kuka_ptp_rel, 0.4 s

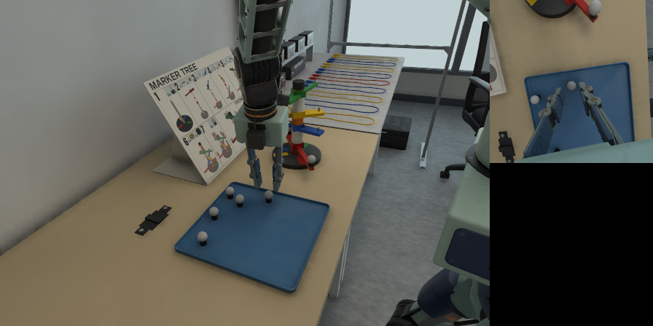R joints -50 51 -51 121 57 33 34, 452 9 73, 6 -17 -98, -95 -30 0, 32. Torso joints 415. Base. Camera 97 516 491, 54 -66 -51, -79 -61 -5

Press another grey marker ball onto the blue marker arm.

PTP_REL {A1 1.94, A2 2.07, A3 2.09, A4 -0.69, A5 2.95, A6 -1.37, A7 -2.36}
